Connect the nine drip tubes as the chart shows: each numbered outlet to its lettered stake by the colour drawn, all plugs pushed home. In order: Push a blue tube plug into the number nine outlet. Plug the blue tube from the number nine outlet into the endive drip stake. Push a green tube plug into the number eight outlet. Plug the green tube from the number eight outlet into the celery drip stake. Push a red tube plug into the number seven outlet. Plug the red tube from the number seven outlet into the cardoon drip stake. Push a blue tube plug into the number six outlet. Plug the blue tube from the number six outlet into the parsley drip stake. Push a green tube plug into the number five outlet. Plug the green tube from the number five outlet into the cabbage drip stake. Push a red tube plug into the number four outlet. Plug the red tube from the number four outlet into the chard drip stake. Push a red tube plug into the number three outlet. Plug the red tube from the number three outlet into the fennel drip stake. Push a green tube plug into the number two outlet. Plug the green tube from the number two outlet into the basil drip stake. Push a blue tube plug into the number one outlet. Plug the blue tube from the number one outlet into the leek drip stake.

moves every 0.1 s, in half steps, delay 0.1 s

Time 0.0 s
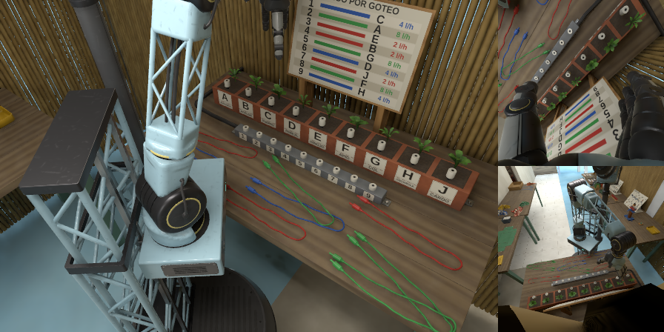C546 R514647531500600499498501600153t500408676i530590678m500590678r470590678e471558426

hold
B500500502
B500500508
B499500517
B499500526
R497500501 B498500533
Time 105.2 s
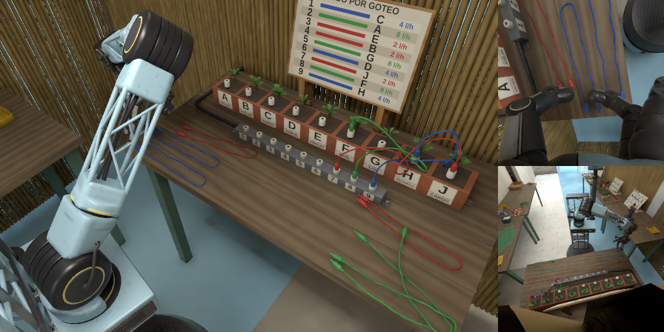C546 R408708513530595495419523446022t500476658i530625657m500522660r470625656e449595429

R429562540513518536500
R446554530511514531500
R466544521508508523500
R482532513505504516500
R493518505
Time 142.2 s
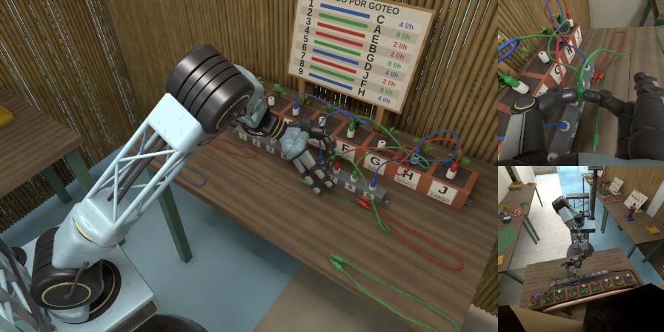C546 R548707457587546485474519405006t500483658i530601674m500513659r470604673e478592388

R452502552483458473500
R457506547483458473500
R463510544486458470500
R468512540492458469500
R475516534496458469500
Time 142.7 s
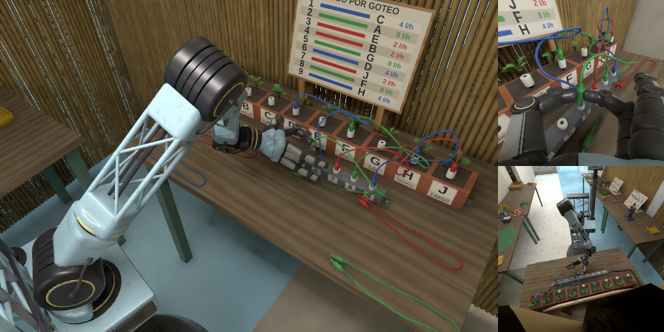C546 R537707471596523515514506401006t500483658i530601674m500513659r470604673e477596398

R480518530500460470500
R487522525504466475500
R492524519506474480500
R498524512505482487500
R503522508503488490500
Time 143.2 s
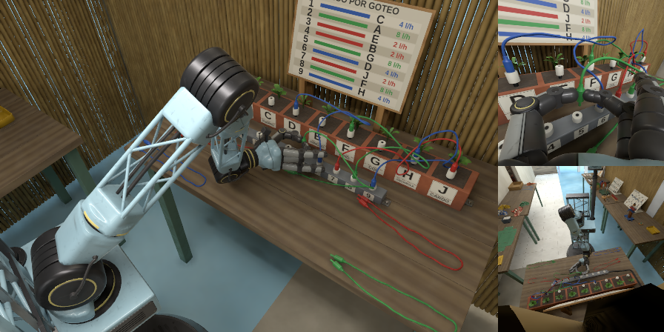C546 R533712479590503543543500410006t500483657i530601674m500513659r470604673e483606403

hold
R503506499
hold
hold
hold
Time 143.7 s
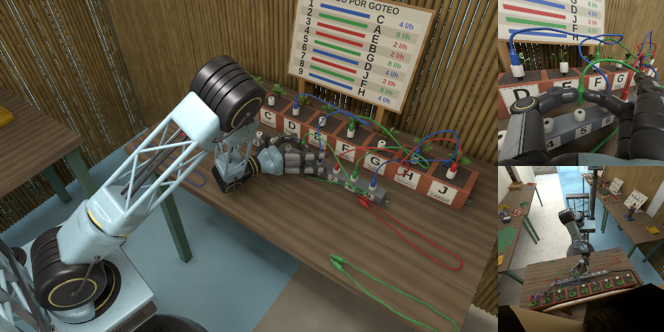C546 R533714479589499546546500411006t500483658i530601674m500513659r470604673e484608404

R500498500
hold
hold
hold
R500504500t500515491m500477485r500501499
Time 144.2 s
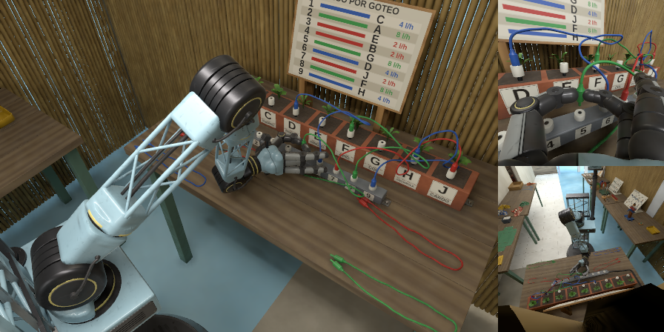C546 R533714479589499546546500411006t500483658i530601674m500513659r470604673e484608404

R501508498501500503500t500517490m500474483
R501510498m500473482
R501510498r500498501
R500512500i500499500r500496502
R500514500
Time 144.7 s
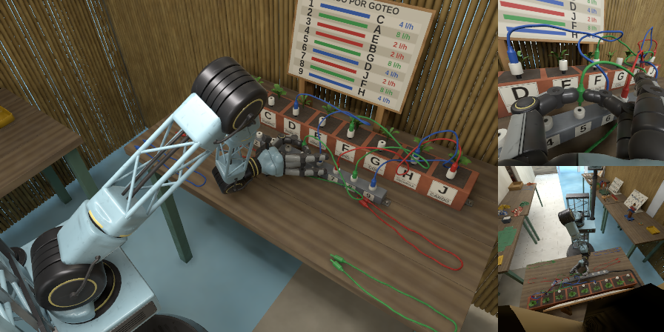C546 R533716479589500546546501411006t500484658i530601674m500513660r470605672e485609404

R500514500
R500512500i500497501r500497501
R500512500
R500510500i500496501r500496501
R500512500i500497501m500473481r500496502
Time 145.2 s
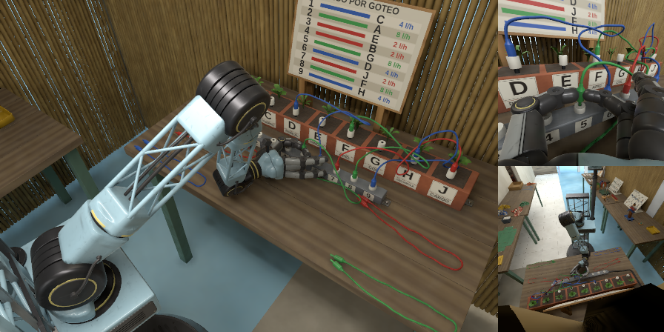C546 R533720479589500546546501411006t500484658i530597675m500513660r470599675e487613406

R500514500
R500516500
R500516500
R500518500
R500520500
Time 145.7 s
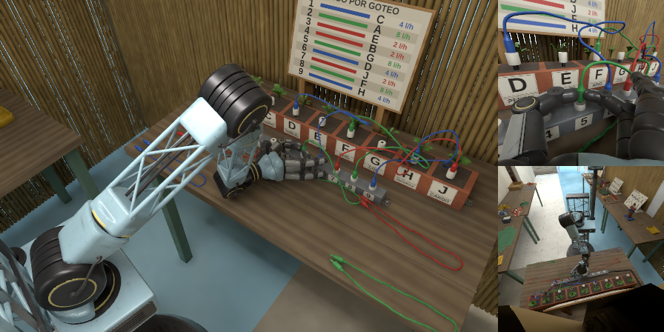C546 R533721479589500546546501411006t500484657i530594676m500513660r470595676e487614406

hold
R500512500
hold
hold
hold
